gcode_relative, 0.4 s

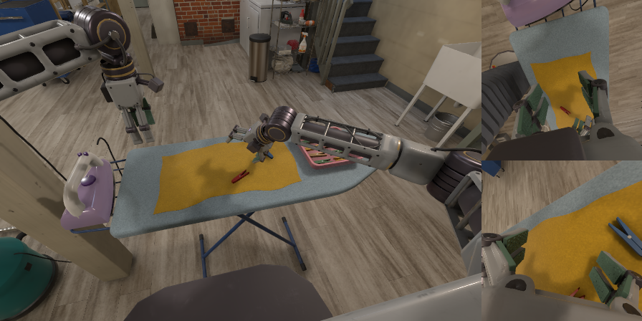R 662 -152 936, 53 34 -78, -41 -70 -59, 112. L 607 138 1109, 1 0 -100, 100 5 1, 69. Camera 107 -18 1446, 69 -15 -71, -22 -98 0

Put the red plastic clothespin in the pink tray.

T1 G91 G1 X-21.8 Y15.8 Z-2.9 A-1.7 B12.5 C-6.7 S111.9
